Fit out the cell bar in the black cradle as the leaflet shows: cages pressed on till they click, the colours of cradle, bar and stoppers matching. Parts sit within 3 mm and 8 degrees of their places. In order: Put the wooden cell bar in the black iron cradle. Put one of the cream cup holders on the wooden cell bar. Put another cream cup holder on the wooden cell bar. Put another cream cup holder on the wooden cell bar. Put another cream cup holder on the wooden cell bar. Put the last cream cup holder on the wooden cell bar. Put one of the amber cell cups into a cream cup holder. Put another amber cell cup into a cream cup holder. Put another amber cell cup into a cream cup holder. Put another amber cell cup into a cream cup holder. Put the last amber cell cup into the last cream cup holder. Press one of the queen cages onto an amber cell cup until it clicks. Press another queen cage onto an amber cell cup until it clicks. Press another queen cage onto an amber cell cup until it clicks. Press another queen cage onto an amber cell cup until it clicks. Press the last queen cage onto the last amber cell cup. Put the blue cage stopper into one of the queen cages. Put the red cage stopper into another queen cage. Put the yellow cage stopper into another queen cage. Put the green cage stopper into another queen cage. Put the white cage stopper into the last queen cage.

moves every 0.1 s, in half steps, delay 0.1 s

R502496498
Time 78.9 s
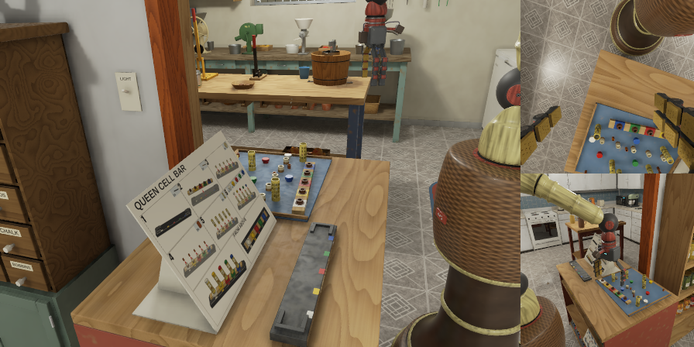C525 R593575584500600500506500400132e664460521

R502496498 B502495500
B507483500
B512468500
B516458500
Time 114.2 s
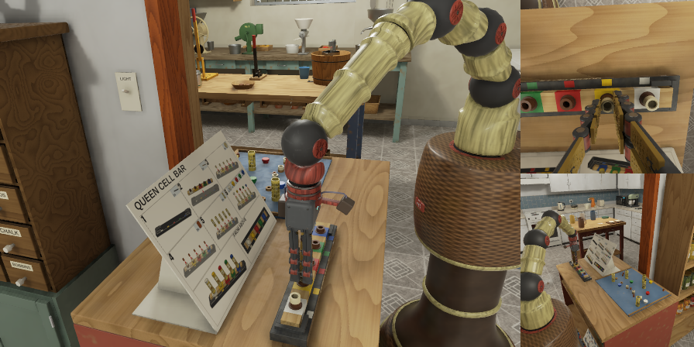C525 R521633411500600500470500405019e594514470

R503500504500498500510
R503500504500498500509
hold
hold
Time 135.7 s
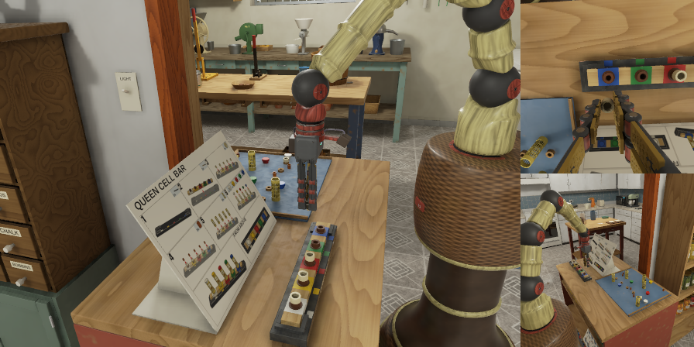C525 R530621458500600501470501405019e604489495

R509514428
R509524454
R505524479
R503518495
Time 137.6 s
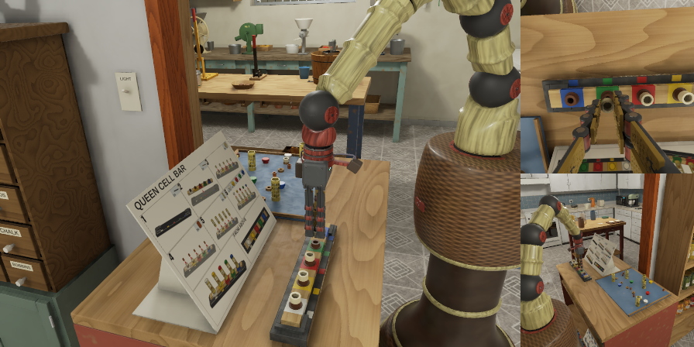C525 R531630444500600500470500405019e601494488

R500514502
R503510504
R503508504
R503508504
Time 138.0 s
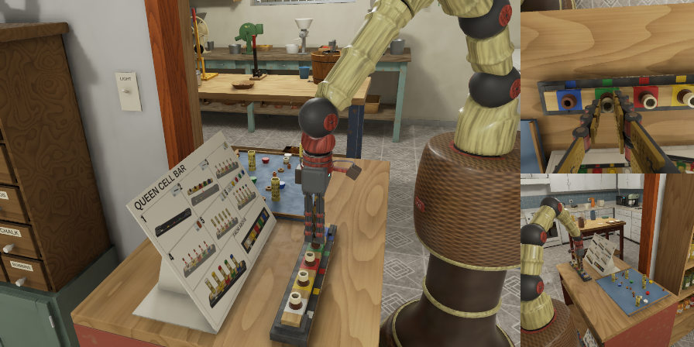C525 R531633444500600500470500405019e600495488

R502506502
hold
hold
R502496502500498500510
R502496502500498500509
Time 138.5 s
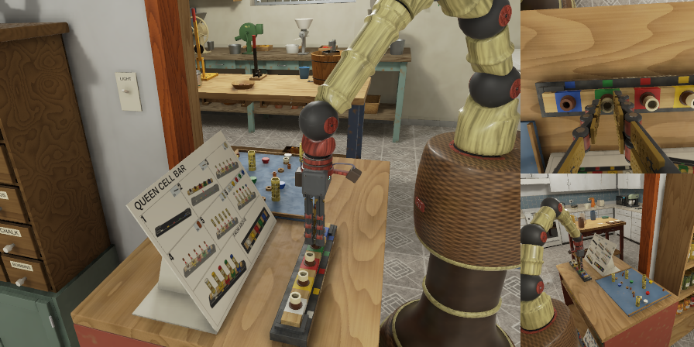C525 R531633444500600500470500405019e600496487

hold
hold
hold
hold
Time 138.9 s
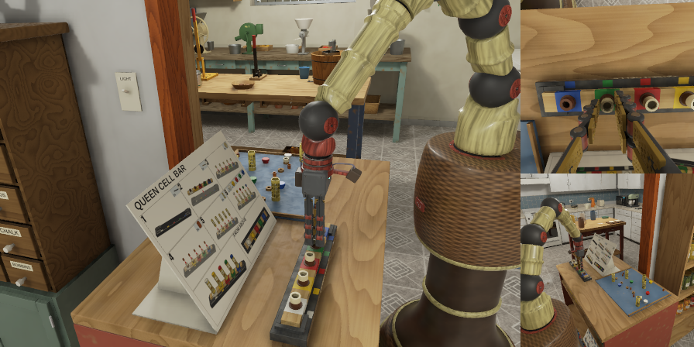C525 R531633444500600500470500404028e600496487

hold
R503494504
R501478508
R500462516
R498456539
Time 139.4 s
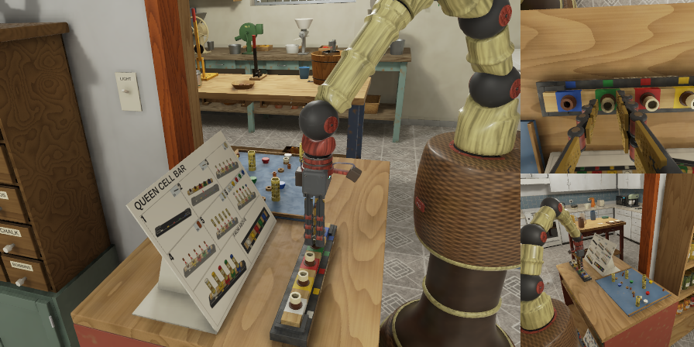C525 R531631445500600500470500404028e601494489

R500466567500502500500
R496478594500506500500
R494486610500510500505
R494490620500514500500
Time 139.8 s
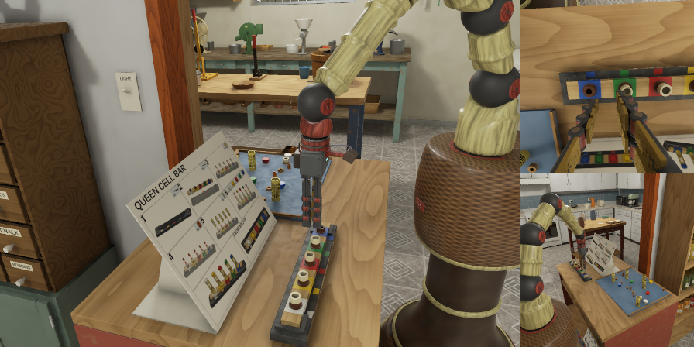C525 R530626458500600500468500405028e603489498

R494492622502516500500
R494492622502518500500
R494492620502518500500
R494492620502520500500
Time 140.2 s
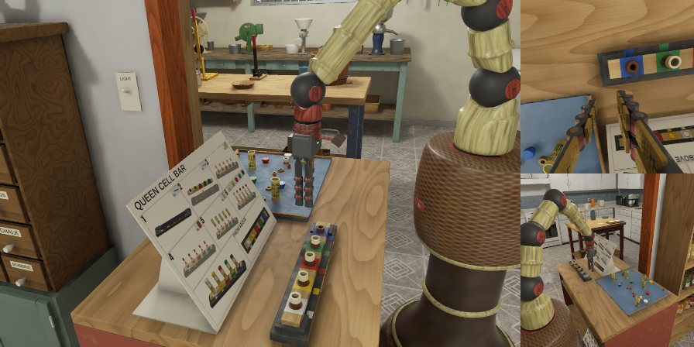C525 R528625482500600500457500409034e603485510

R494492622502520500500
R494492622502520500500
R494492622502518500500
R494492622502518500500
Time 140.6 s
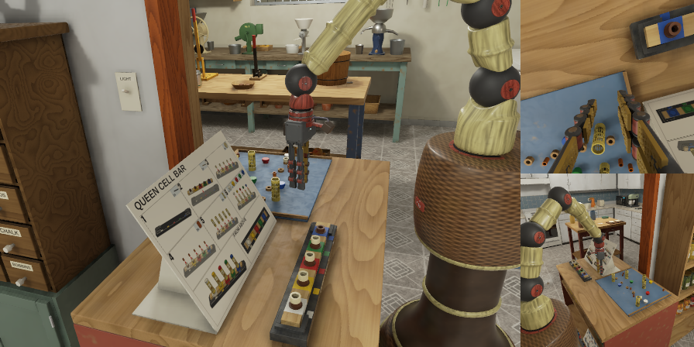C525 R527624506500600500446500416033e604483521

R494492622502518500500
R494492622502520500500
R494492620502520502500
R494492620502518502500
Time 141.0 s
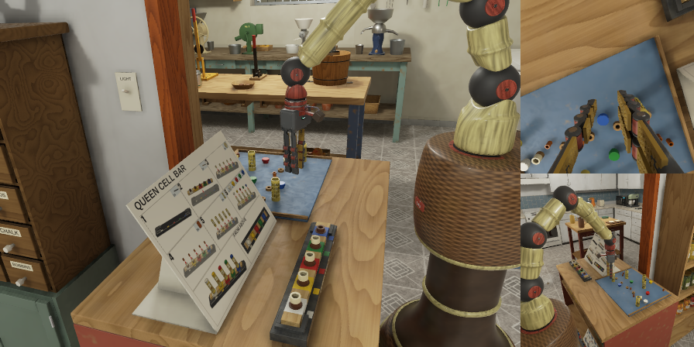C525 R525623534501600499434500425033e603483532

R494492622502518500500
R492492623502518500500
R494494620502518500500
R493496616502518502500
